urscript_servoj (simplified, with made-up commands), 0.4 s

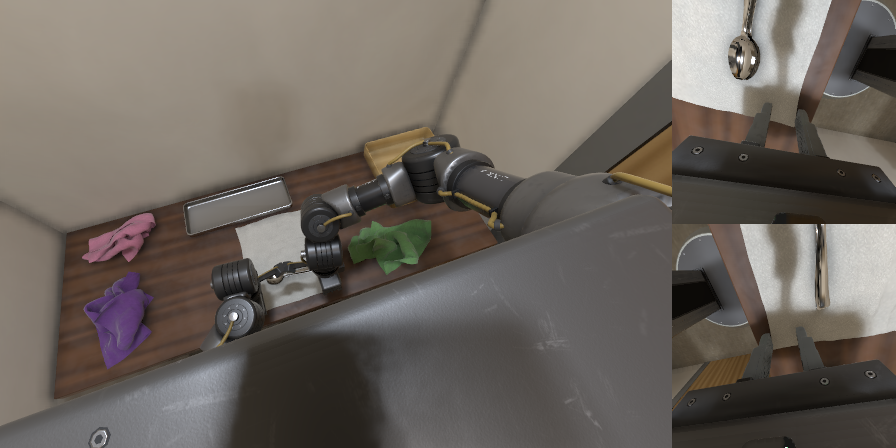R joints 52 11 -103 92 -70 -38 79, 336 -76 40, 0 0 -100, 100 -2 0, 32. L joints 0 5 -43 99 39 -96 94, 340 108 40, 0 0 -100, -100 1 0, 32. Torso joints 944. Base. Camera 110 -22 820, 43 -16 -89, -34 -94 0
right: servoj([0.9065, 0.1950, -1.7947, 1.6065, -1.2230, -0.6616, 1.3837])
right: rq_move(180)
left: servoj([-0.0020, 0.0935, -0.7523, 1.7229, 0.6752, -1.6780, 1.6431])
left: rq_move(181)
set_torso([0.944])
set_base([0.000, 0.000, 0.0000])

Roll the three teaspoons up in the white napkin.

right: servoj([0.9000, 0.1972, -1.7961, 1.5931, -1.2061, -0.6622, 1.3628])
left: servoj([-0.0060, 0.0850, -0.7425, 1.7078, 0.6731, -1.6640, 1.6339])
set_base([0.000, 0.000, 0.0001])
